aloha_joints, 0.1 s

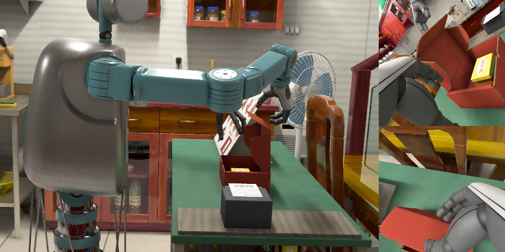R joints 95 28 -70 74 95 -79 80, 582 -57 251, -38 71 -59, 75 -14 -65, 45, tips 15 18 124, 21 76 125, 4 79 125. L joints 55 52 -46 100 97 -48 -35, 538 164 133, 16 -34 -93, -44 82 -37, 90, tips 15 6 124, 21 -100 125, 4 -99 125. Torso joints 267. Base. Camera -10 -1625 510, 21 96 -19, 98 -21 4
[0.962, 0.903, -0.810, 1.752, 1.685, -0.845, -0.612, 0.94, 0.015, 0.006, 0.124, 0.021, -0.100, 0.125, 0.004, -0.099, 0.125, 1.658, 0.485, -1.221, 1.288, 1.665, -1.387, 1.401, 0.47, 0.015, 0.018, 0.124, 0.021, 0.076, 0.125, 0.004, 0.079, 0.125, 0.267, 0.000, 0.000, 0.000]

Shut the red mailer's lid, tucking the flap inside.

[0.945, 0.830, -0.767, 1.661, 1.781, -0.839, -0.775, 0.94, 0.015, 0.006, 0.124, 0.021, -0.100, 0.125, 0.004, -0.100, 0.125, 1.608, 0.472, -1.226, 1.274, 1.653, -1.348, 1.414, 0.56, 0.015, 0.013, 0.124, 0.021, 0.082, 0.125, 0.004, 0.081, 0.125, 0.267, 0.000, 0.000, 0.000]
